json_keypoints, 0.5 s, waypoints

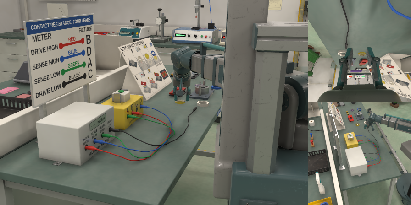R 600 373 89, 51 5 -86, -8 100 0, 36. Base. Camera -887 225 530, 94 17 -30, 18 -98 0
{"arm": {"points": [539.0, 367.3, 192.1, 602.3, 345.2, 88.7, 597.6, 400.7, 88.9]}, "base": [0.0, 0.0, 0.000]}

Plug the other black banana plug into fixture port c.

{"arm": {"points": [602.9, 341.3, 168.7, 656.3, 299.3, 65.9, 669.6, 353.5, 65.8]}}
